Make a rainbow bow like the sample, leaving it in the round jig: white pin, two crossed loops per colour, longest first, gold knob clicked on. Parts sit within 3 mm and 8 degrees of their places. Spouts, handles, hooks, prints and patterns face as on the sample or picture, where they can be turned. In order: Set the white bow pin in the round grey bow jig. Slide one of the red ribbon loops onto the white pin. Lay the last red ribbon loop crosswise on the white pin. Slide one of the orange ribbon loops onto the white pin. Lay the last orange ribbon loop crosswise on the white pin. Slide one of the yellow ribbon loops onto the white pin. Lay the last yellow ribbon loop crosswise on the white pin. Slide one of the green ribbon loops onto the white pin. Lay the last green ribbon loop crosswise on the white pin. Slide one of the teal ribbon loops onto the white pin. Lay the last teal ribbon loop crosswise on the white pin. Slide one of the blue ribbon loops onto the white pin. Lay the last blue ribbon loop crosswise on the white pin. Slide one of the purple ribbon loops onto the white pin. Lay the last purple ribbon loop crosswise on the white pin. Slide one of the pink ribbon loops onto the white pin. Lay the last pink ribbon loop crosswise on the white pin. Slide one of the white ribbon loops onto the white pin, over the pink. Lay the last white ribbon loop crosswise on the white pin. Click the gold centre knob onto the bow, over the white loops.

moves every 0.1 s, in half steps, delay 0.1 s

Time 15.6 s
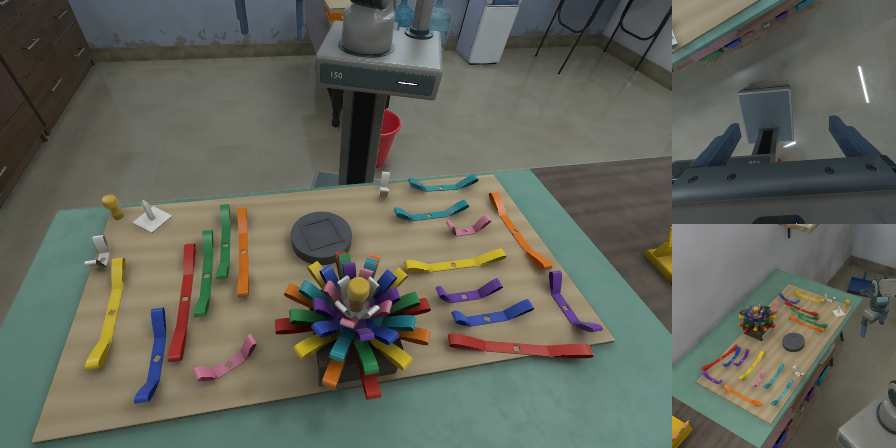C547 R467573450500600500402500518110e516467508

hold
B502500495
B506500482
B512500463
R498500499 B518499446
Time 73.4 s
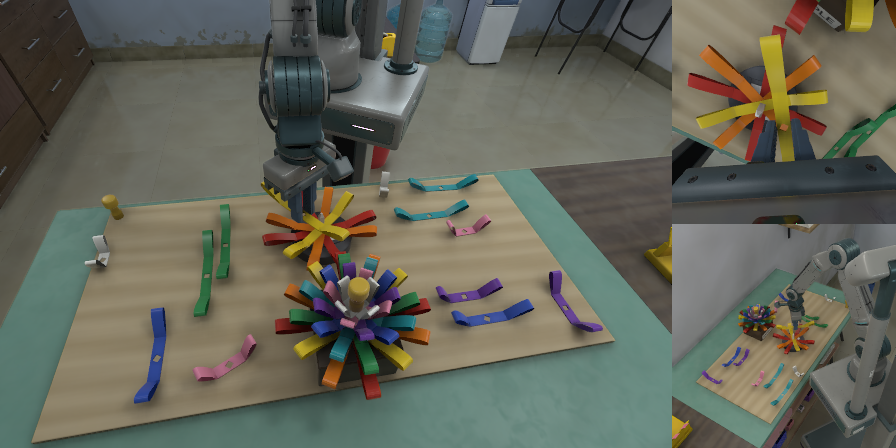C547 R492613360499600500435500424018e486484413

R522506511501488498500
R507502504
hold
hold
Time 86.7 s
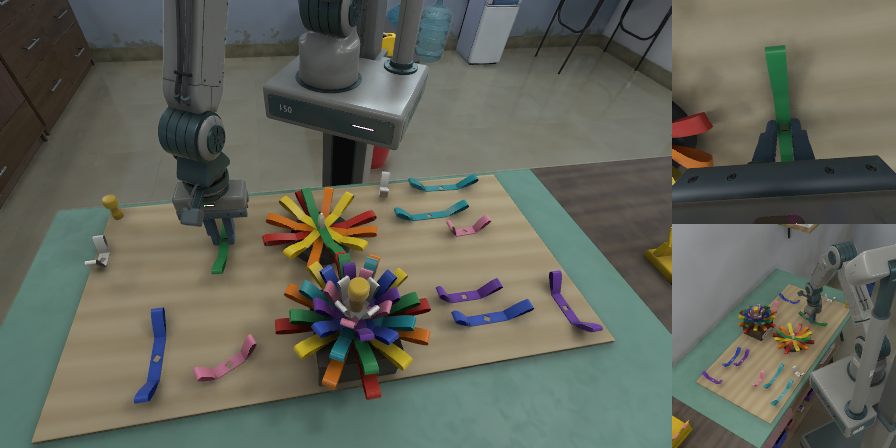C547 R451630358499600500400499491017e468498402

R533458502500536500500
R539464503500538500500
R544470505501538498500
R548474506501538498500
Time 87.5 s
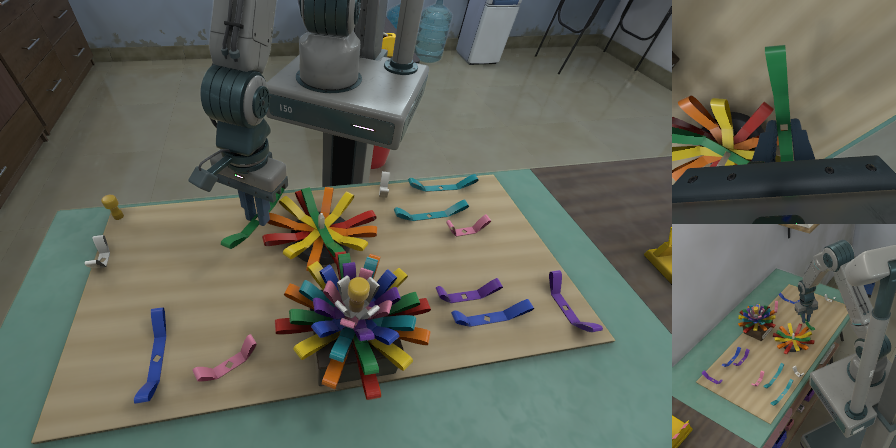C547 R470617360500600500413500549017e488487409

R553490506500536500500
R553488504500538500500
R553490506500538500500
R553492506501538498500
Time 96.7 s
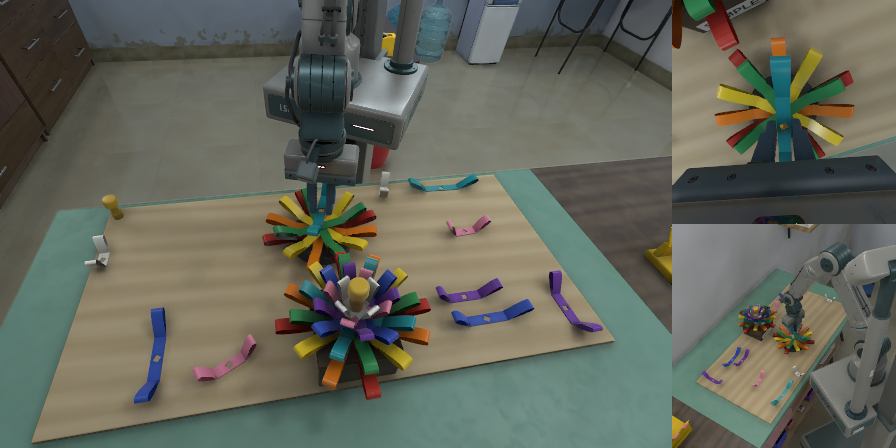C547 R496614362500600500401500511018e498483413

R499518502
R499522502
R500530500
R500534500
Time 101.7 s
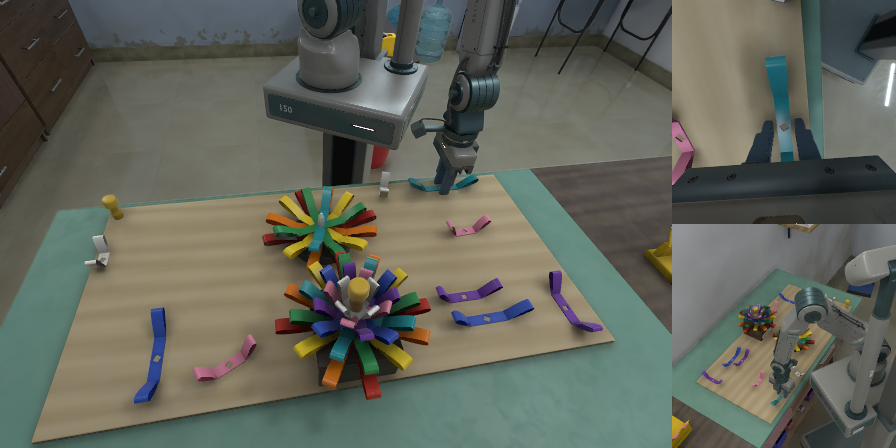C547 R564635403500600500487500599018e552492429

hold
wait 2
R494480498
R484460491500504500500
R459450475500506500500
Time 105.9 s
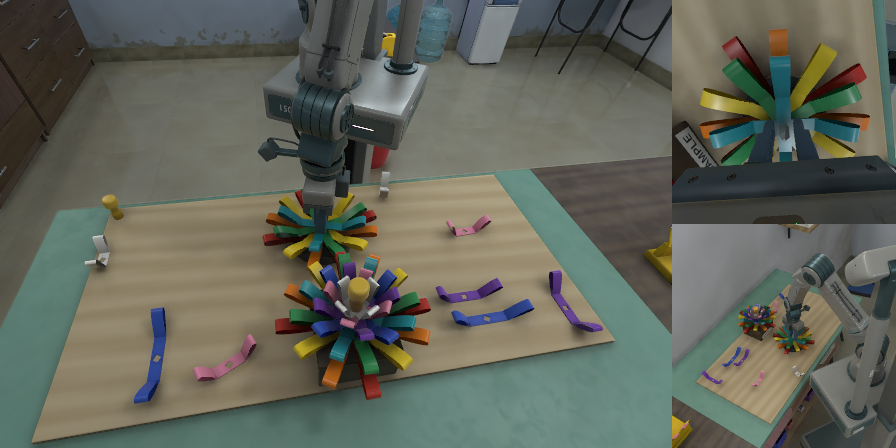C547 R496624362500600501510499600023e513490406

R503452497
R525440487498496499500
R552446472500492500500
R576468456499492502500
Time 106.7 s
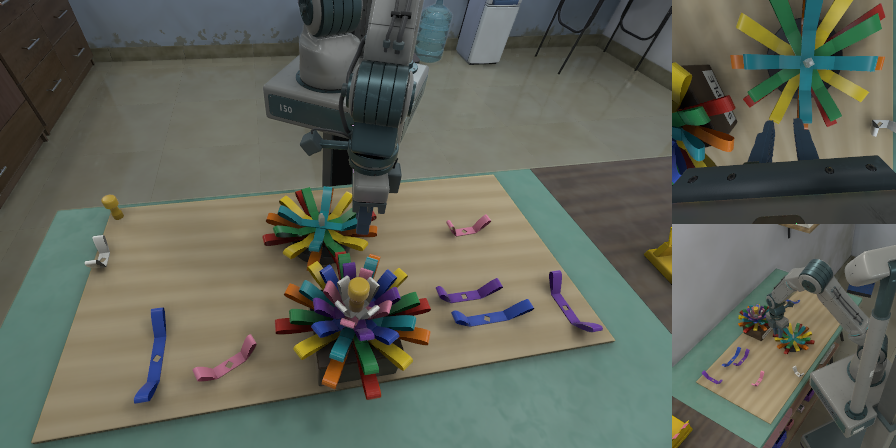C547 R516612350499600500502500600023e525489411

R598518444500490500500
R598520444500490500500
R597520444498490499500
R596520446498490499500
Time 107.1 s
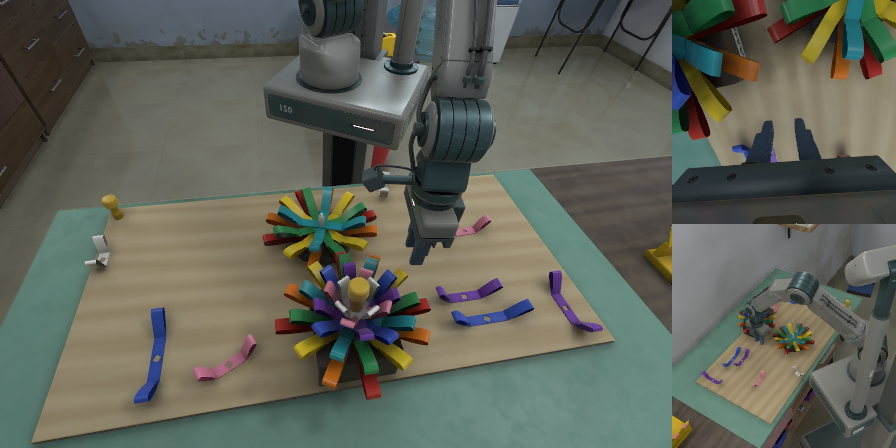C547 R540617337499600501494499600026e537502403

R596520446499490498500
R589522450501490498500
R579522455500490500500
R560520466498490499500
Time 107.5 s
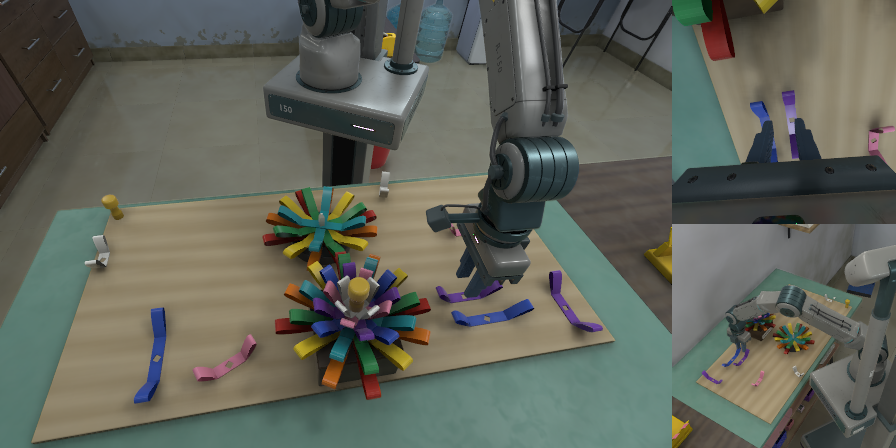C547 R557621327499600500487500599026e543512399

R542518477498490499500
R521510487
hold
hold
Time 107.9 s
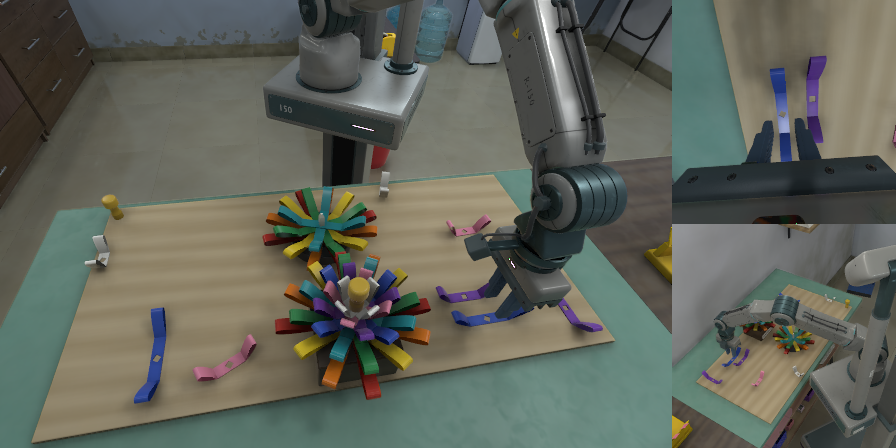C547 R567625322499600500481500598026e547522396

hold
hold
R498520499
R498538499
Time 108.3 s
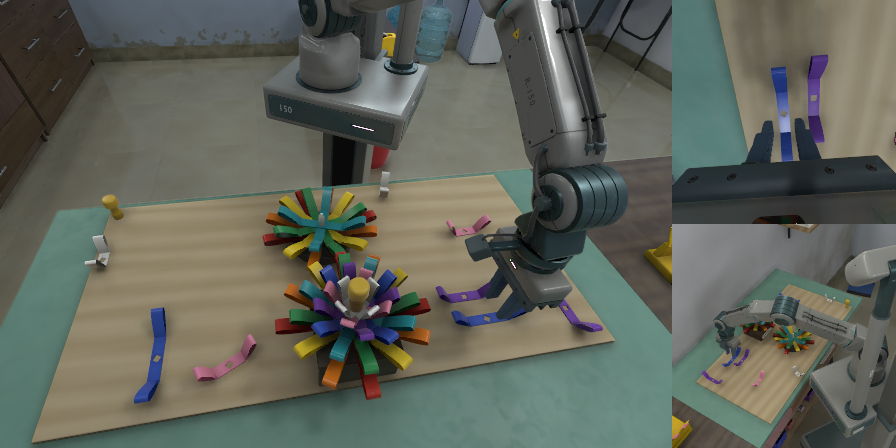C547 R567625321499600500481500598026e547522395

R500546500
R501538498
R500528500
R500518500
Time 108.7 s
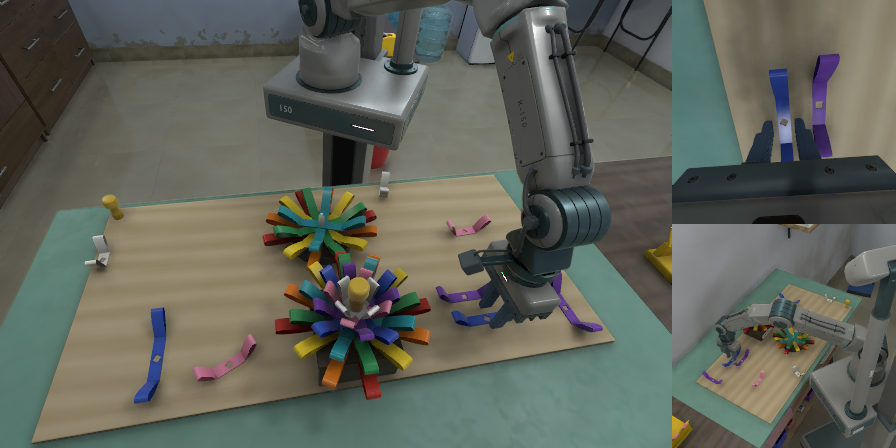C547 R567633321499600500481500598026e548526394

hold
hold
R500500500500500500487
hold
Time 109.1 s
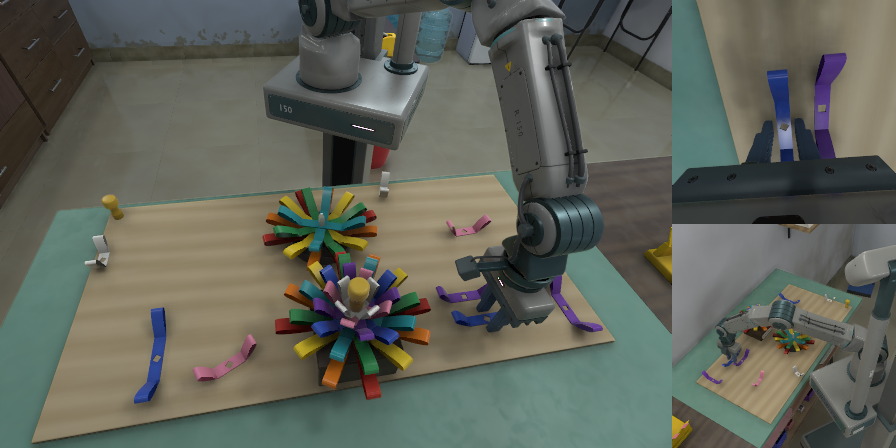C547 R567635321499600500481500598026e548528393

hold
hold
hold
hold
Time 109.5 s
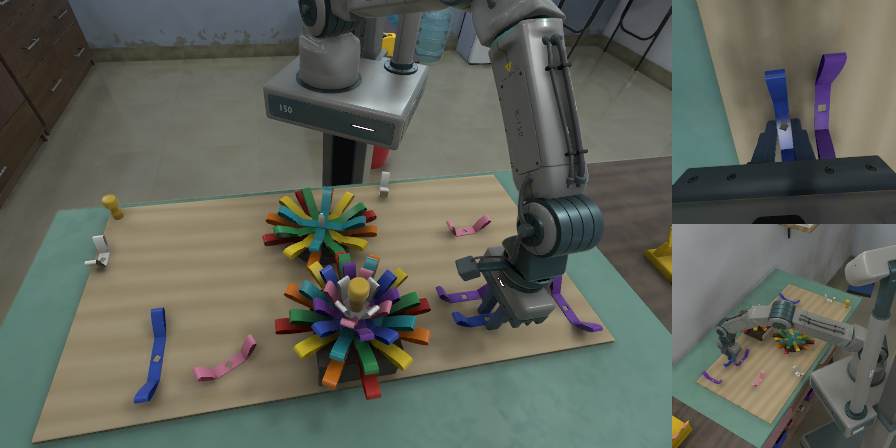C547 R567635321499600500481500598018e548528393

R498478501500494500500
R495454503500488500500
R483428509500484500500
R465418519500482500500
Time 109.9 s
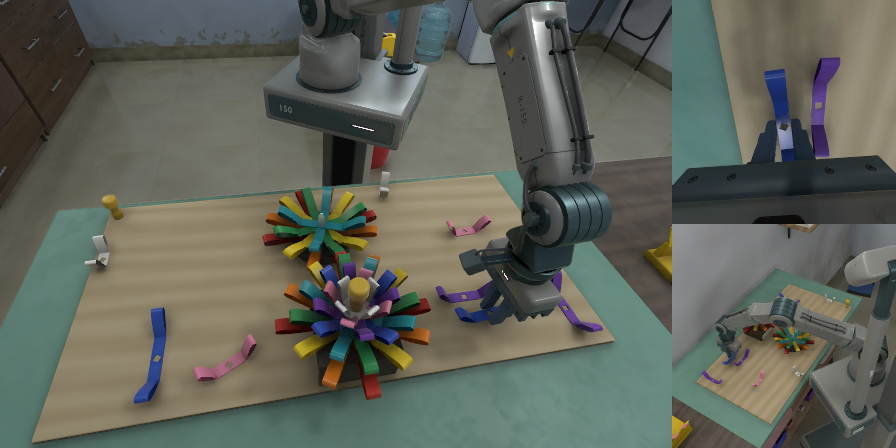C547 R566629322499600500476500597018e547525394

R445422531500480500500
R429436541502480501500
R416452548502478501500
R411466550500478500500e455432532
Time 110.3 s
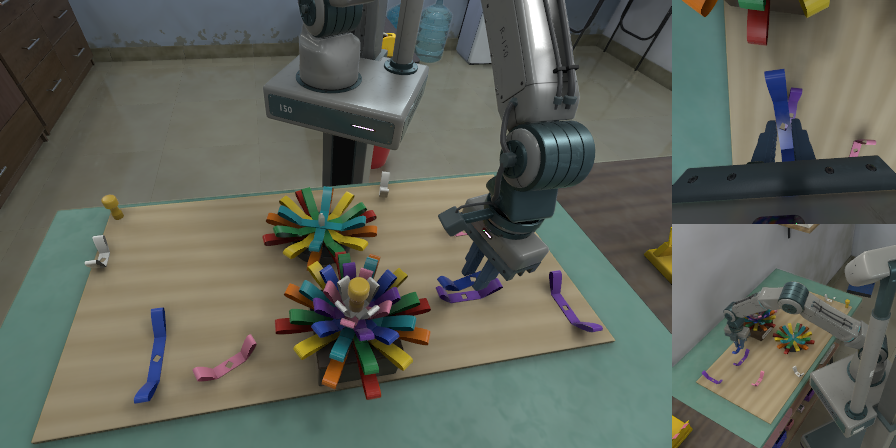C547 R552613330499600500460500592018e537504402

R406478553500480500500
R406484555502480501500
R406486555502480501500
R406488553502478501500
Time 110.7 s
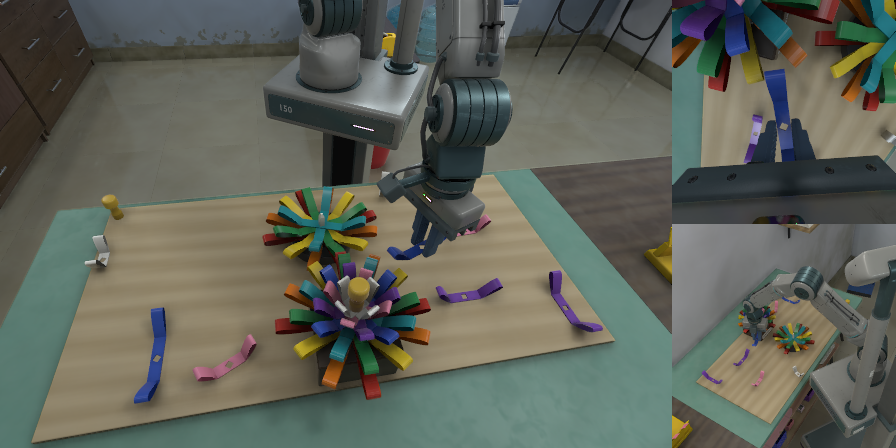C547 R534609340500600500448500585018e529494407

R406488553500478500500
R406488553500480500500
R406492555500480500500
R406500553501480502500
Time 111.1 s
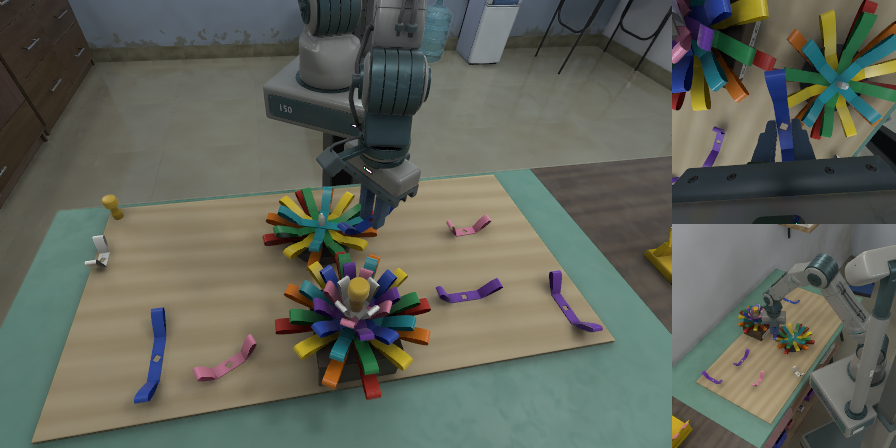C547 R514607351500600500435500576018e517485413

R416512548501480502500
R430524539500480500500
R453532525500478500500
R475534513500480500500
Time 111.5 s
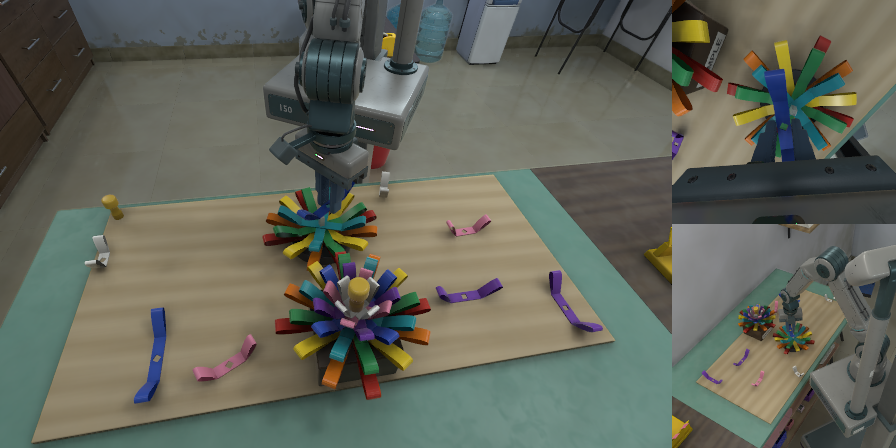C547 R497611361500600500423500564018e506482415

R492524506500488500500
R498508501500496500500
hold
hold
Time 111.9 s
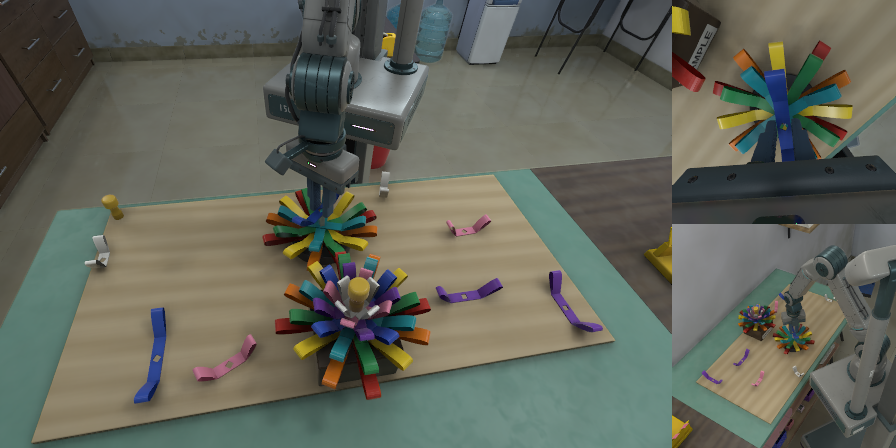C547 R496614362500600500420500560018e504483413

R500506500500502500500
R502512501500504500500
R502516501
R500520500
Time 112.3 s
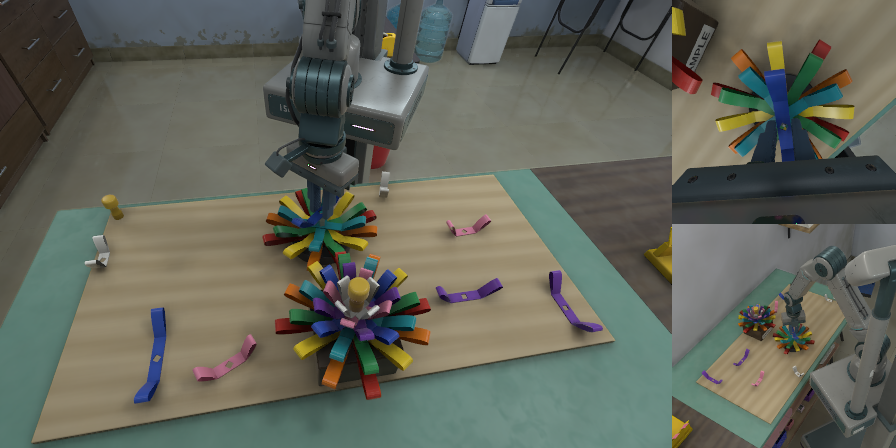C547 R496616362500600500421500561018e505484412

R500526500
R500530500
R500526500
R500518500500500500510
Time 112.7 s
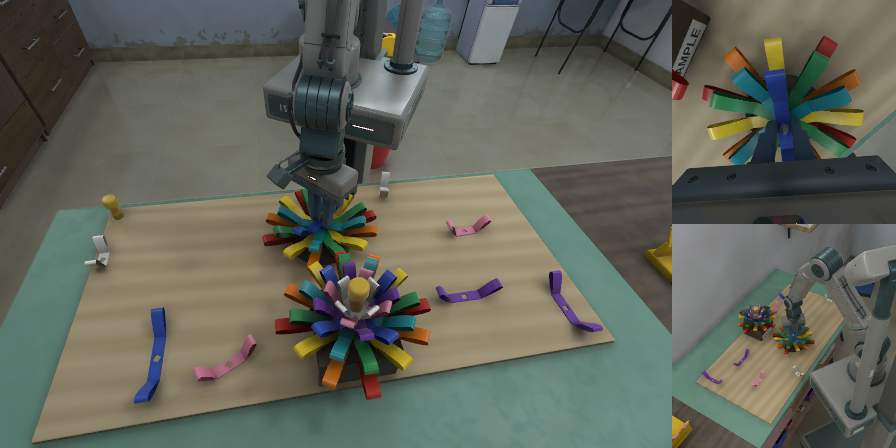C547 R496622362500600500421500561018e504487407

R499510502500502500505
hold
R500500500500500500500
hold
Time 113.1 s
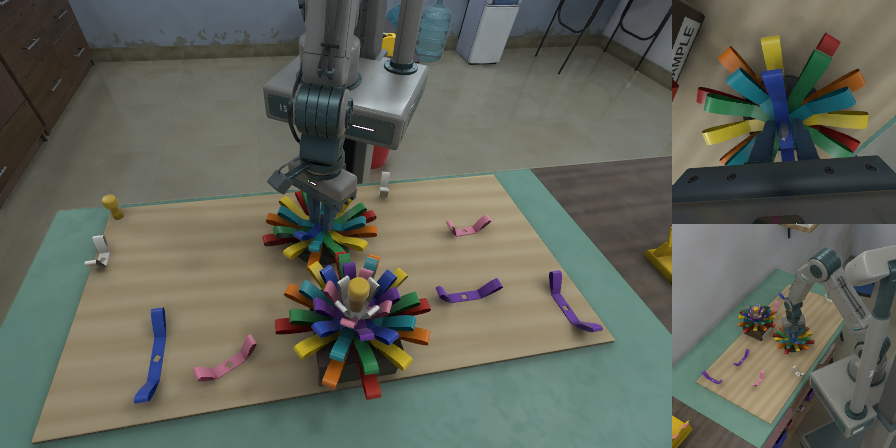C547 R496623362500600500421500562023e504488406

hold
hold
hold
hold
hold
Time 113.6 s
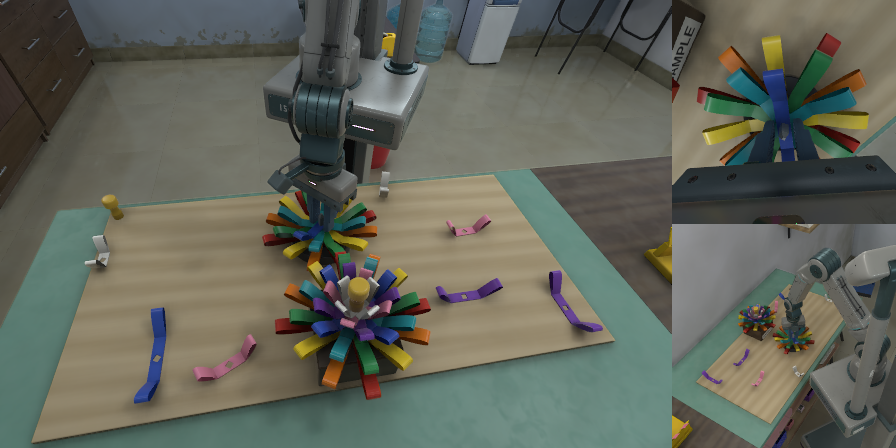C547 R496623362500600500421500561023e504488406

hold
hold
hold
hold
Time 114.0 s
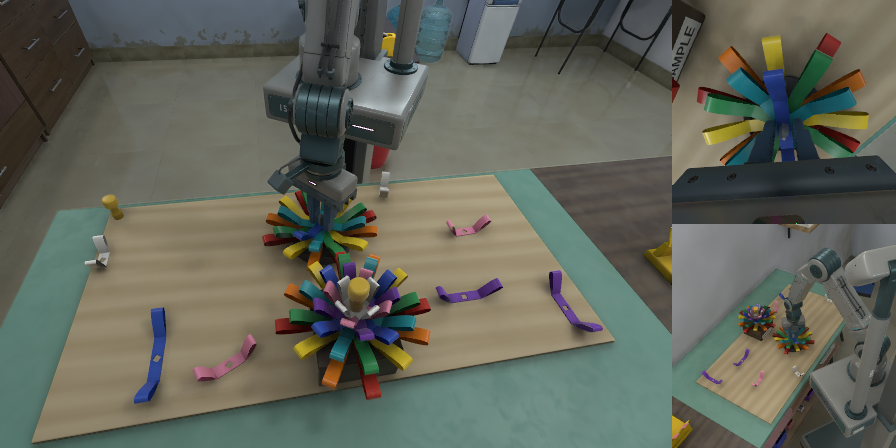C547 R496623362500600500421500561023e504488406

hold
hold
hold
hold
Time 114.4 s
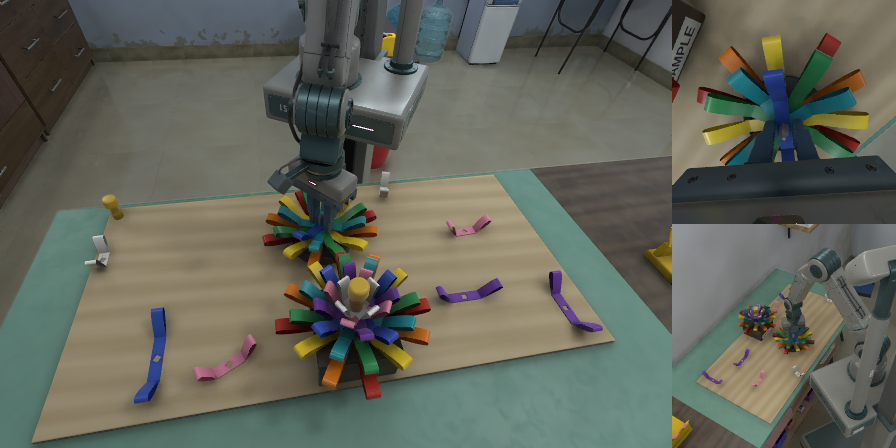C547 R496623362500600500421500561023e504488406

hold
R500480500
R497458497500498500500
R482444484500492500500
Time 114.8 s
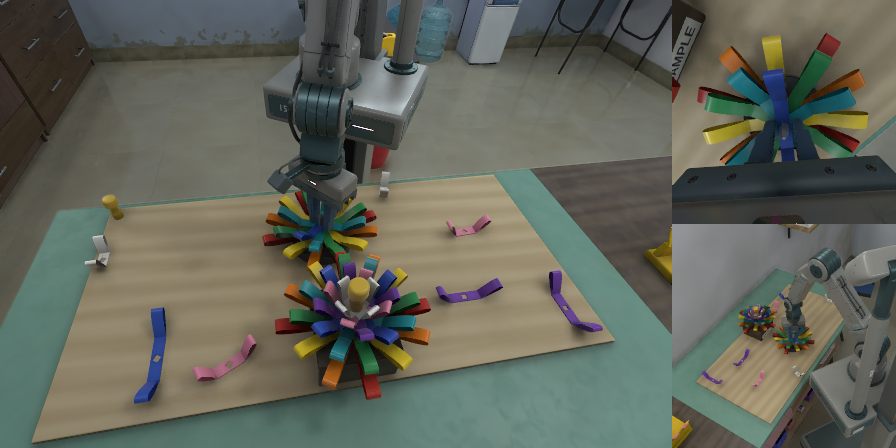C547 R496622362500600500421500561023e504487407

R464446466500484500500
R445466446500478500500
R432488433500476500500
R426506427500474500500
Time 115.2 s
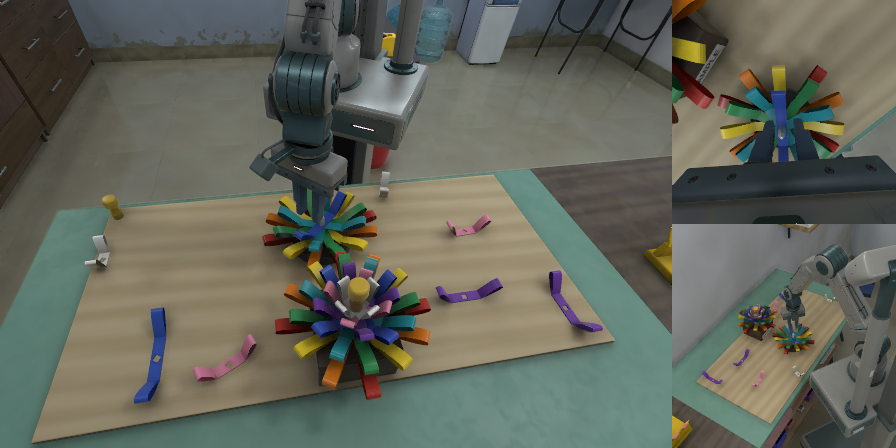C547 R487611354500600500414500551023e498486409

R424514427500474500500
R426518427500474500500
R426518427499476502503
R426518427499476502500
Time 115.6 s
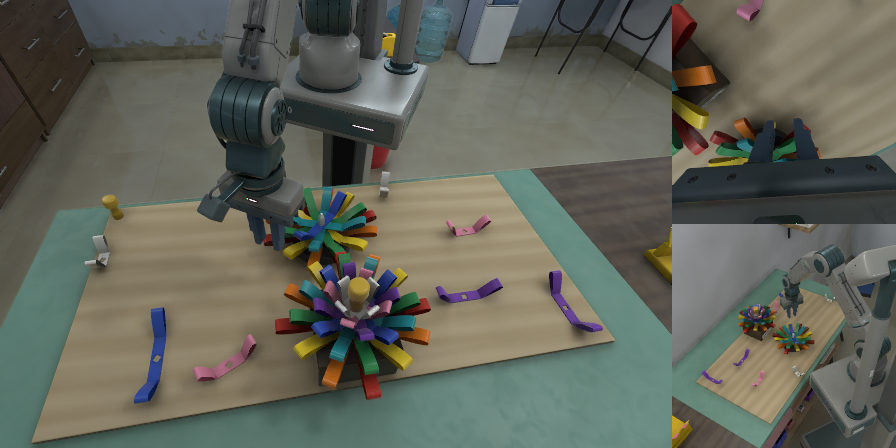C547 R474614340500600501407500536023e491493401

R426518427498474499500
R426518427498474499500
R428518428500474500500
R428518428499476502500
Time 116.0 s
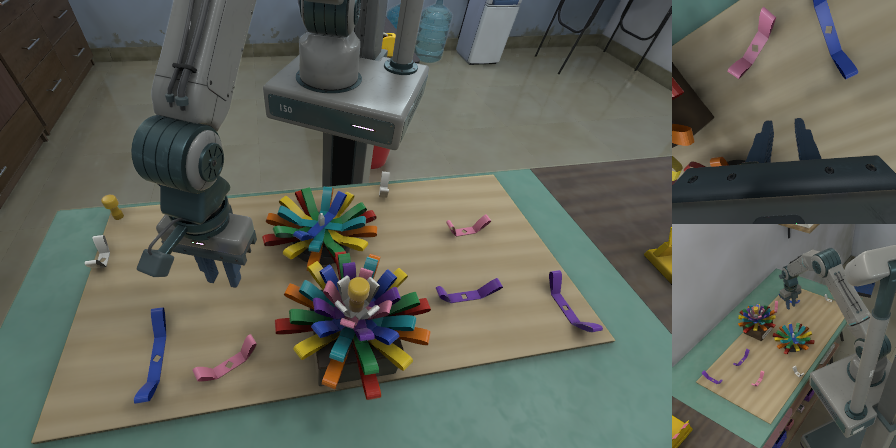C547 R458618325500600501402500518026e480506392

R430520428498476501500
R434520434498474499500
R442518443498474499500
R457518456498474499500
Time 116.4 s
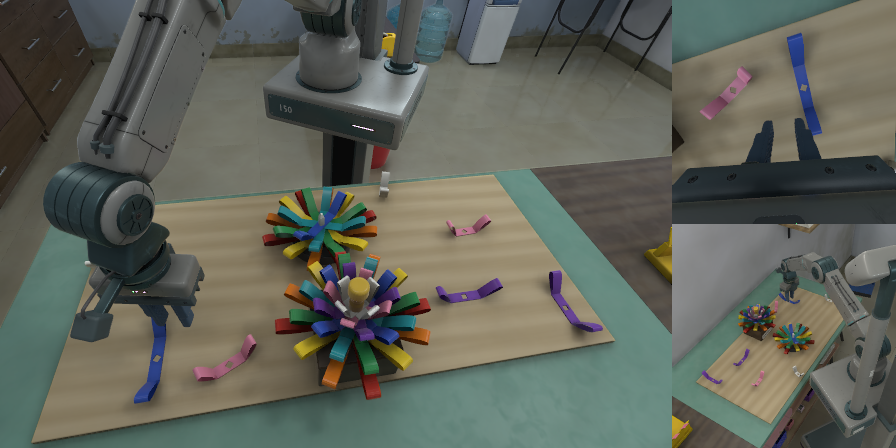C547 R443622310500600501400500499026e470524384

R469516470499476502500
R484510485499486502500
hold
R500498500
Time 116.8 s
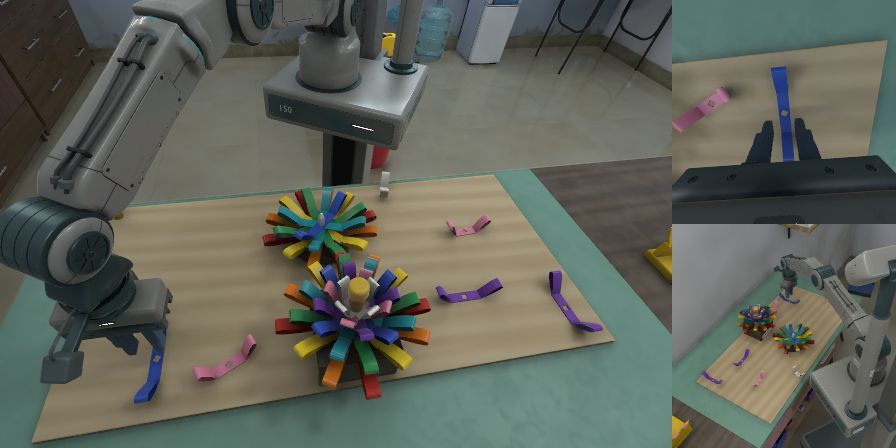C547 R436625303499600501401500483026e466537381

hold
hold
hold
R500518500
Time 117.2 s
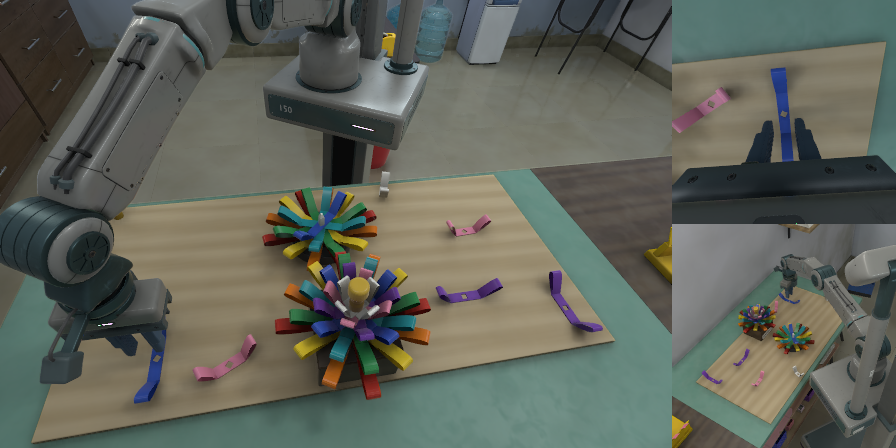C547 R436625303499600501401499483026e466537381

R500536500500498500500
R500546500
R500538500
R500528500
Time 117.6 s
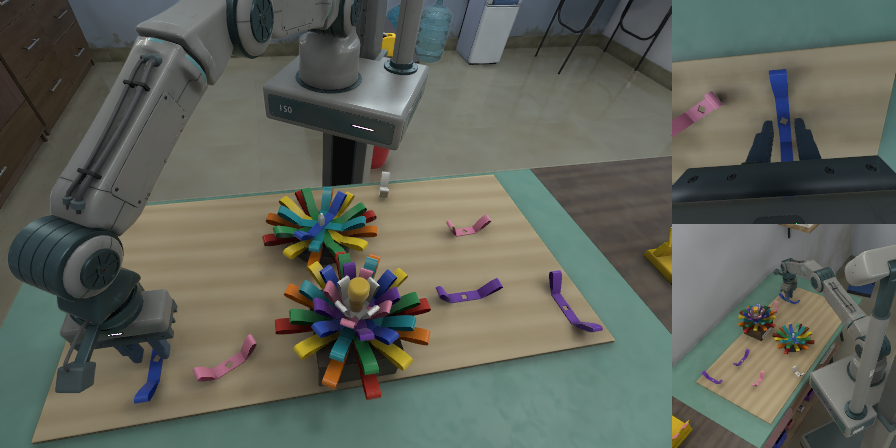C547 R436632303499600501402499482026e466541380

R500518500
R500510500
hold
R500502500500500500487
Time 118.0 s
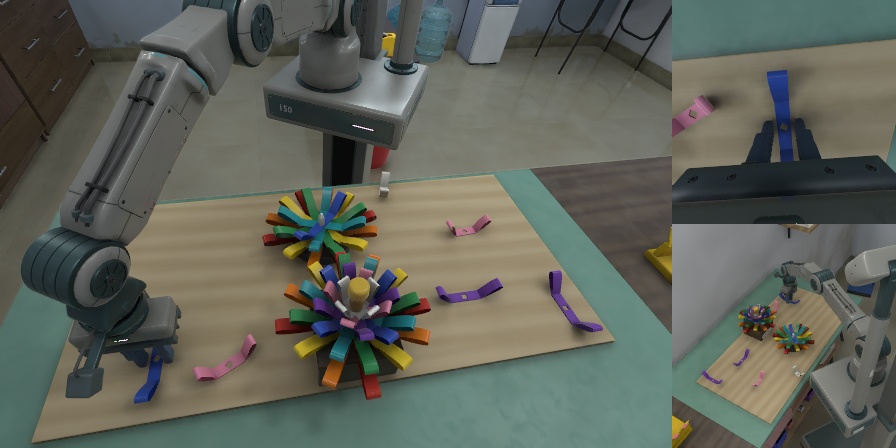C547 R436636303499600501402499482026e466543379

hold
hold
hold
hold
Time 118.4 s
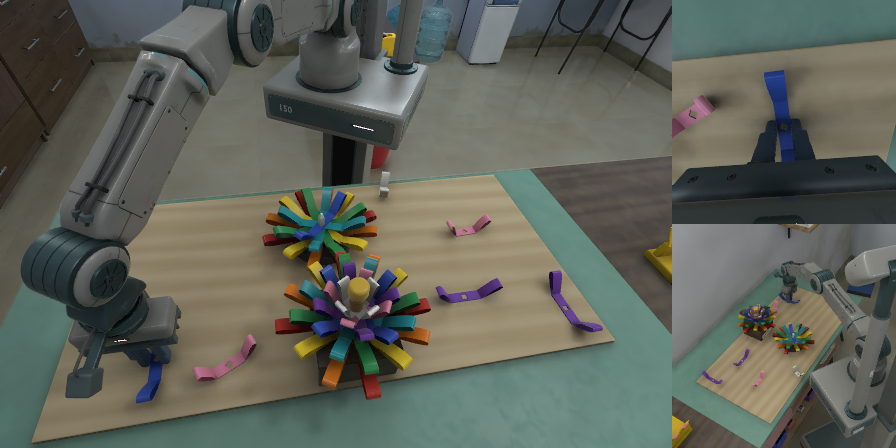C547 R436636303499600501402499482018e466543379

hold
R508484509500494500500
R521466521500488500500
R542452542500482500500
R561454560500478500500
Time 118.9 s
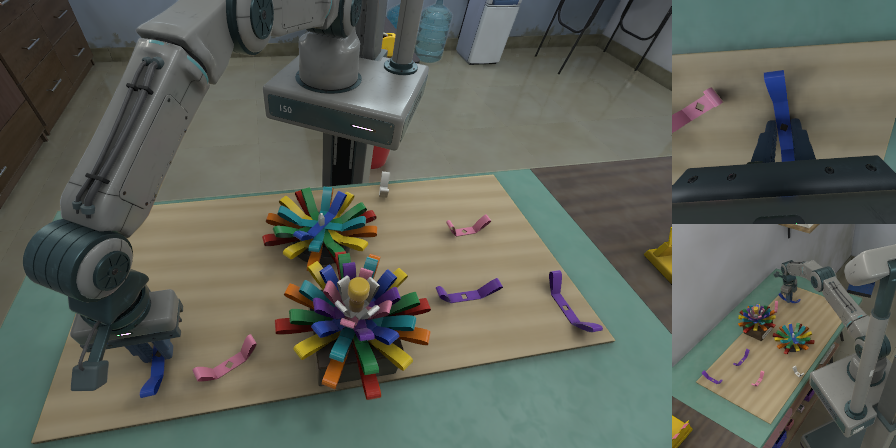C547 R438632305499600500402499478018e466537380

R574458573500476500500
R579462578501476498500e540396541
R579464578502476499500e541408544
R577466578502476501500
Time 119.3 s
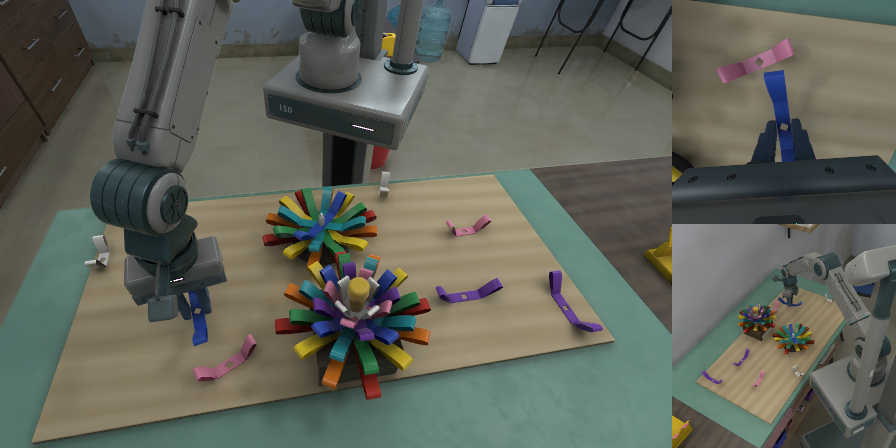C547 R454622321500600499408499460018e475509391

R579466578502476501500
R579466578502476499500
R579466578502476499500
R577468578500476500500
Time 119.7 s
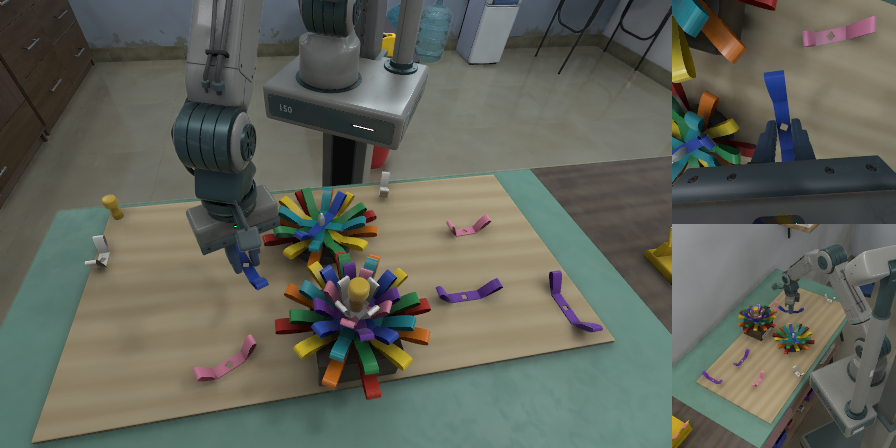C547 R469616335499600500416499447018e481497399

R579470578500478500500
R579474578502478499500
R574488573502476499500
R564504563500476500500
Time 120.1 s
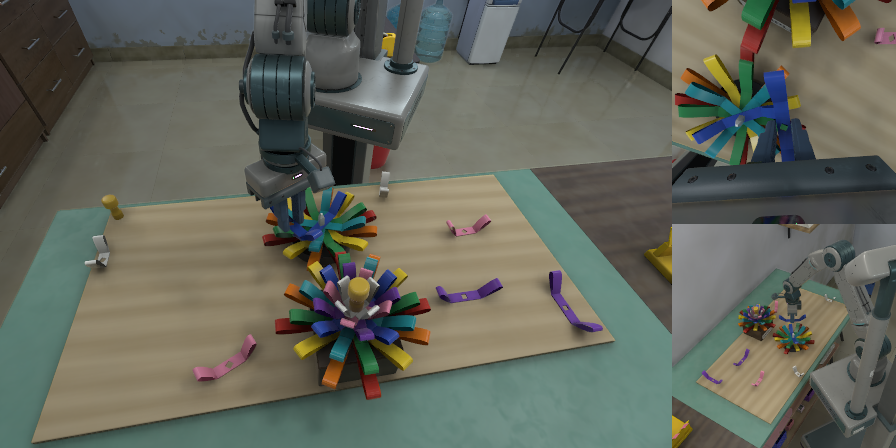C547 R488609354500600500427500431018e489483413

R545522543500476500500
R524530524500478500500
R510524509502486499500
hold
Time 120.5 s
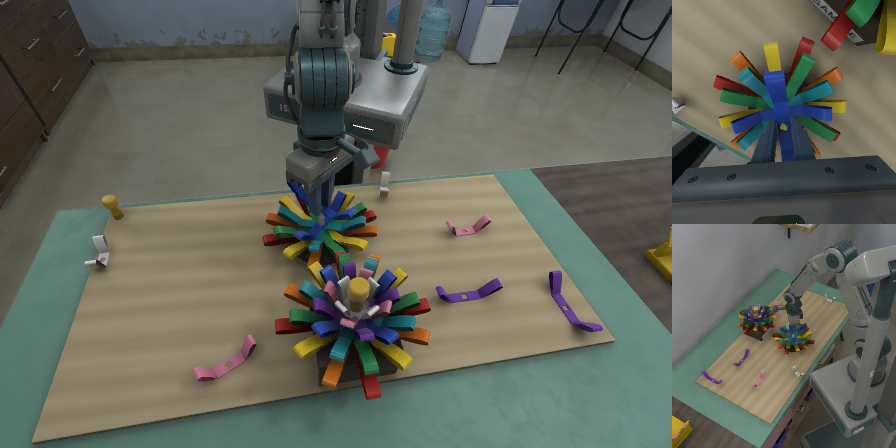C547 R496614362500600500440500420018e491483413

R500500500
hold
hold
R498506499500502500500
R498512499500504500500
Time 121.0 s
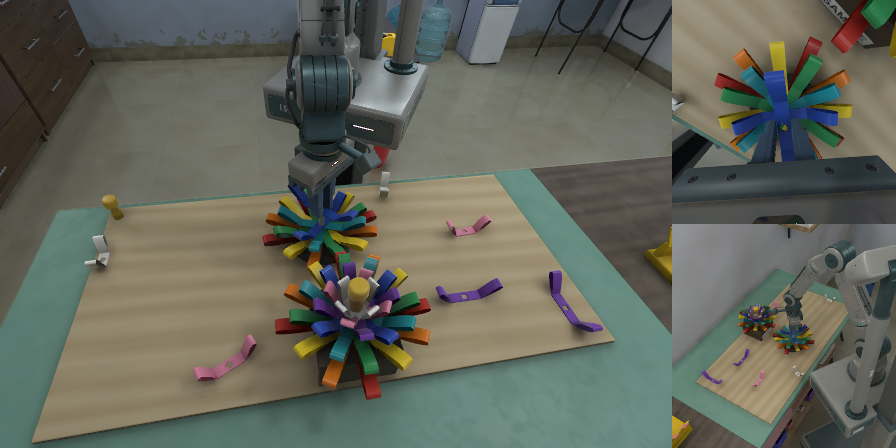C547 R496614362500600501440501420018e491483412

R498516499
R500520500
R500524500
R500528500
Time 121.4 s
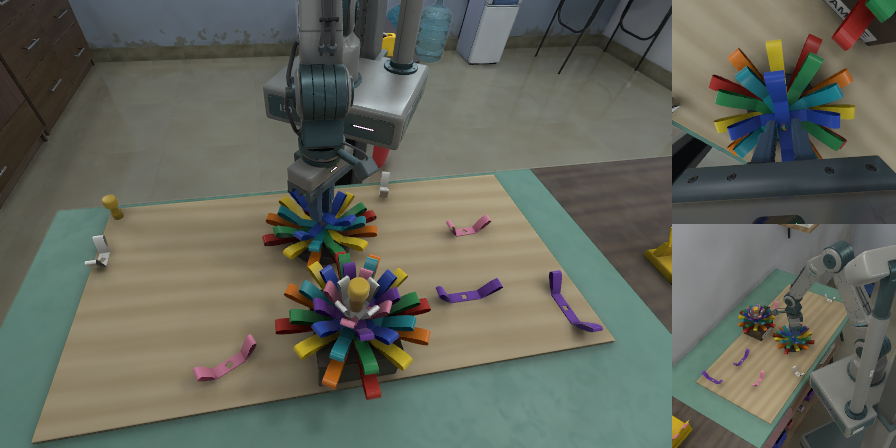C547 R496618362500600501439501421018e491486409

R500524500
R500516500498500499510
R500508500498500499505
hold
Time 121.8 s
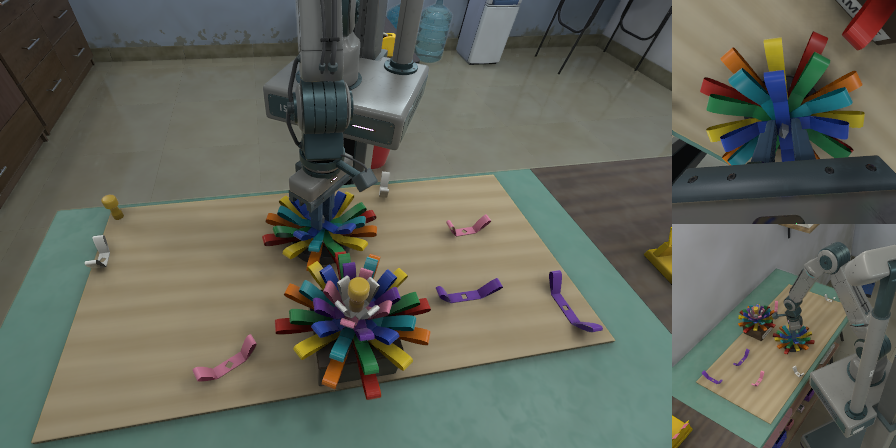C547 R496622362500600500439500421023e491487407

hold
hold
hold
R499480502
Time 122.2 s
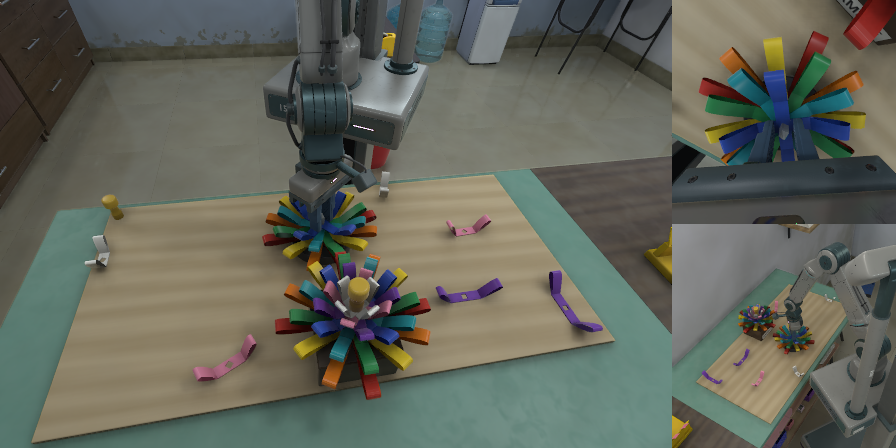C547 R496623362500600500439500421023e491488407

R502458499
R522444490500490500500
R546444479500480500500
R573462466502474501500
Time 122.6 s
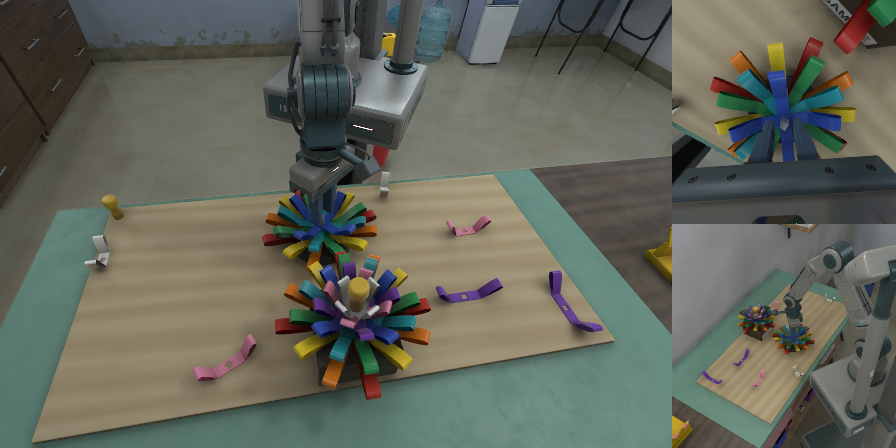C547 R498615361500600500441500419023e492484412

R588484460502472501500
R595500456500472500500
R596506454498472499503
R595508456500472500500
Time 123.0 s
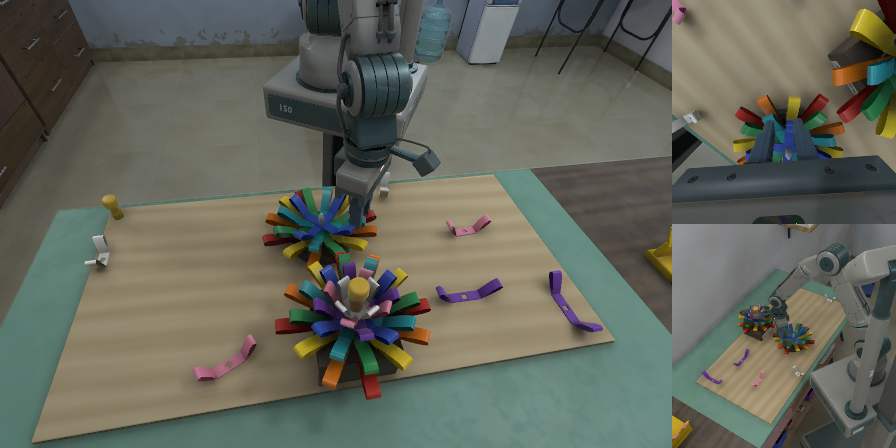C547 R515610353500600500458500409023e498485409

R595510456500470500500
R595510456500470500500
R593512457498472499500
R593518457498472499500
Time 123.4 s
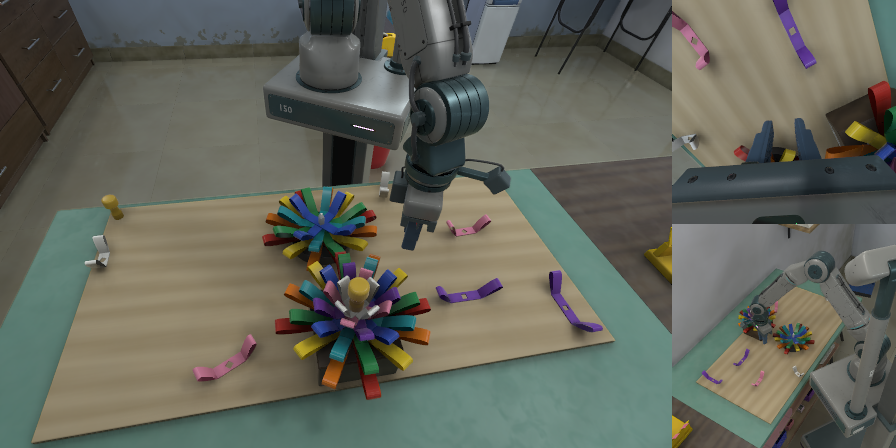C547 R538613342499600501481501402026e508495399

R590524458500472500500
R579532461500472500500
R564538469498470499500
R541542481498470499500
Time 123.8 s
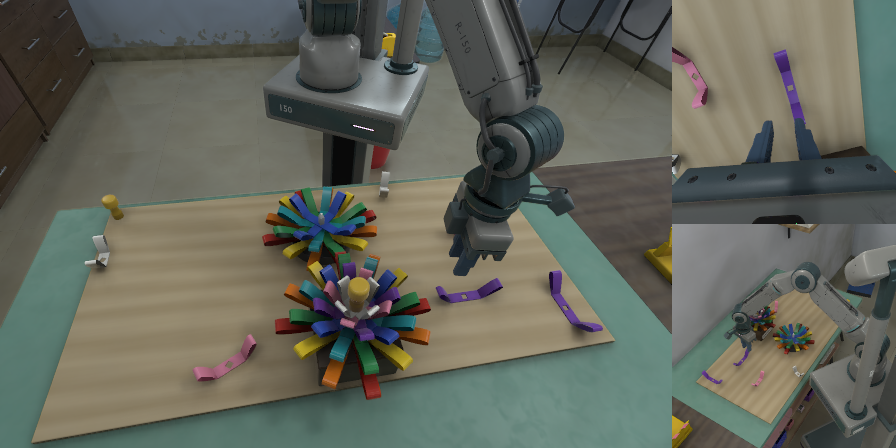C547 R555619334499600501502501400026e517507391

R521538492499474498500
R507522496501484498500
R501506498
hold
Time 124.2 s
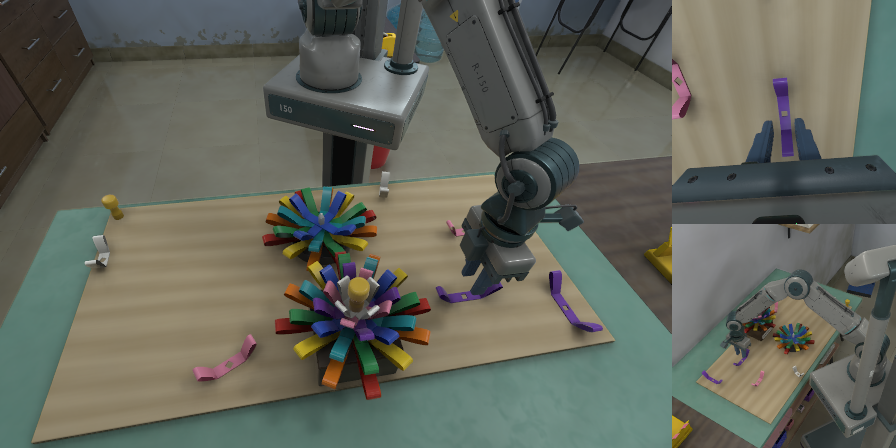C547 R560625332500600501517501402026e518512388

hold
hold
hold
R498518499
R498538499
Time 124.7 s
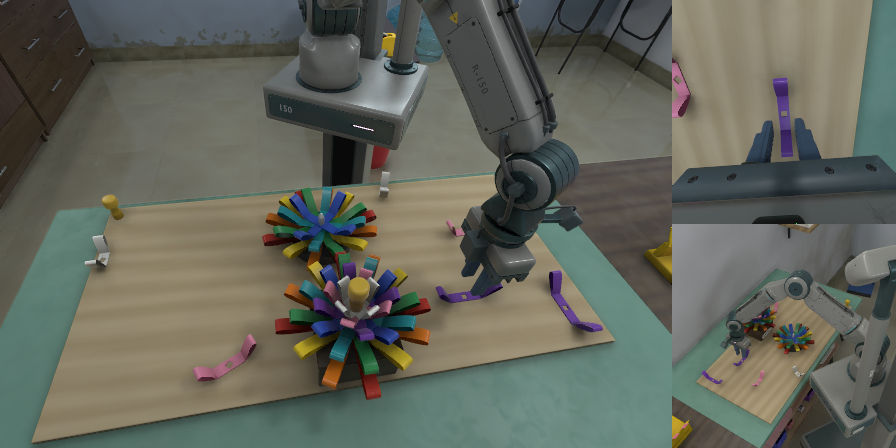C547 R560625332500600500518501402026e518512388

R500546500
R502540501
R500528500
R498518501
